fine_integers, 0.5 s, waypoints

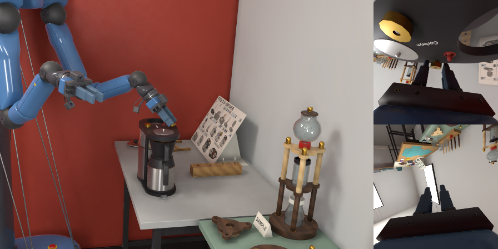R 509 -464 468, 85 -49 -21, 50 87 0, 23. L 681 12 281, 69 -9 -72, 13 99 0, 34. Base. Camera 937 -1744 781, -10 96 -28, 99 13 7
50855,-46352,46837,4620,17341,-3756,2312,68058,1161,28054,1594,23687,-633,3358,0,0,0

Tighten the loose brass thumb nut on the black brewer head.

50878,-46322,46819,4536,17409,-3676,2312,68341,1107,27803,1790,26512,-401,3350,-23,-2,0
